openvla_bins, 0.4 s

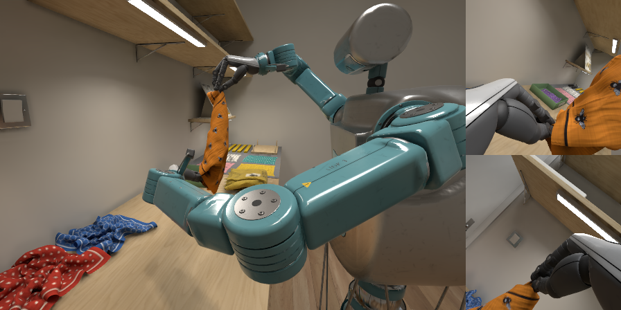R -44 -204 696, -62 77 14, -78 -60 -18, 0, tips 14 40 125, 22 50 125, 4 50 125. L -106 67 709, 61 18 77, 74 21 -64, 0, tips 14 -39 125, 20 -50 126, 4 -50 125. Base. Camera 1220, 1 -98 -22

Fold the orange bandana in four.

128 128 128 128 128 128 0 128 128 128 128 128 128 128 128 128 128 128 128 128 128 128 0 128 128 128 128 128 128 128 128 128 128 128 128
